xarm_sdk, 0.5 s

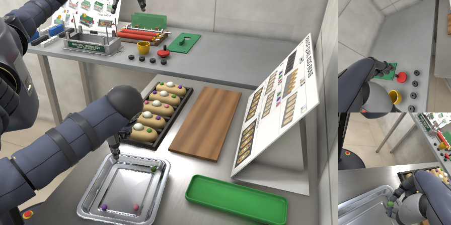R 332 -335 89, 0 -1 -100, -8 100 -1, 1, tips 15 34 124, 16 57 125, 7 43 69, -10 41 61, -21 40 56. L 500 280 255, 0 0 -100, -100 0 0, 96, tips 15 12 123, 21 -106 124, 4 -106 125, -13 -107 122, -28 -104 102. Camera 291 -941 605, 24 79 -56, 96 -30 -1
right.set_servo_cartesian([331.9, -335.1, 89.1, -179.6, 0.0, -175.3])
right.set_gripper_position(12)
right.move_thumb(15.0, 33.7, 124.4)
right.move_index(16.2, 56.6, 125.1)
right.move_middle(6.6, 43.5, 68.8)
right.move_ring(-10.3, 41.1, 61.3)
right.move_little(-21.4, 39.6, 55.6)
left.set_servo_cartesian([500.3, 279.9, 254.5, 179.9, 0.0, -89.9])
left.set_gripper_position(850)
left.move_thumb(15.1, 12.0, 123.1)
left.move_index(21.1, -105.7, 124.2)
left.move_middle(4.0, -106.2, 125.3)
left.move_ring(-12.5, -106.9, 121.5)
left.move_little(-28.1, -104.4, 102.2)

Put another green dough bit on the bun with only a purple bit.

right.set_servo_cartesian([384.9, -220.8, 89.0, -180.0, 0.0, -189.0])
right.set_gripper_position(0)
right.move_thumb(15.9, 38.3, 123.1)
right.move_index(16.8, 52.6, 123.8)
right.move_middle(6.6, 43.4, 69.2)
right.move_ring(-10.0, 40.8, 61.4)
right.move_little(-20.9, 39.6, 55.5)
left.set_servo_cartesian([500.7, 280.1, 254.3, 179.9, 0.0, -89.9])
